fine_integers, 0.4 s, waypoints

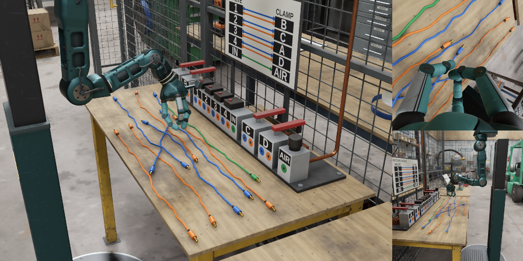R 354 -73 940, -4 -54 -84, -89 -36 27, 9, tips 0 -14 152, -10 -6 134, -12 7 152. Base. Camera -180 -1375 1605, 37 82 -44, 91 -42 -2
35402,-7325,94027,22159,-13810,3627,936,0,-1386,15215,-972,-561,13377,-1201,693,15232,0,0,0

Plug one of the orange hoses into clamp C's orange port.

38166,-6865,89327,22208,-13702,3641,921,0,-1379,15215,-912,-503,13424,-1191,669,15226,33,0,6
